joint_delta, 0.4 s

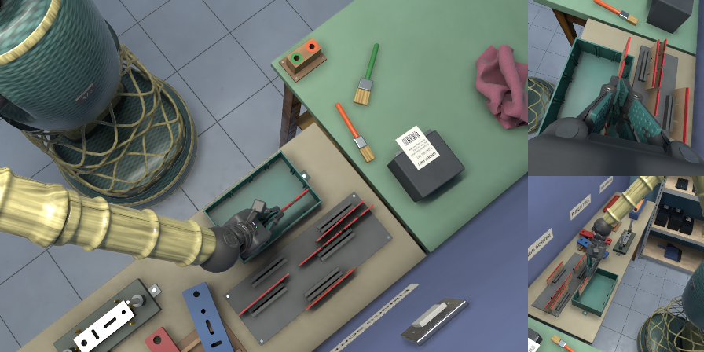R joints 145 3 21 107 35 -30 85, 724 70 137, 10 56 -82, 99 -17 0, 2. Torso joints 584. Camera 813 -39 1343, -13 14 -98, 75 67 -1

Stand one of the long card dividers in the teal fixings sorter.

R490497519518511532492498
